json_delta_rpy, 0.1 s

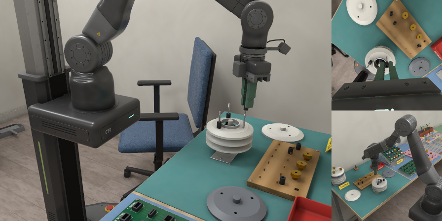R 566 49 171, 0 0 -100, 70 -71 0, 12. Base. Camera 745 -754 480, -44 81 -39, 88 47 0

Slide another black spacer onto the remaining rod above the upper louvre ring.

{"arm": {"position": {"x": 0.2, "y": 0.0, "z": -2.6}, "rotation": {"roll": -0.1, "pitch": 0.1, "yaw": 0.0}, "grip": 0.08}}
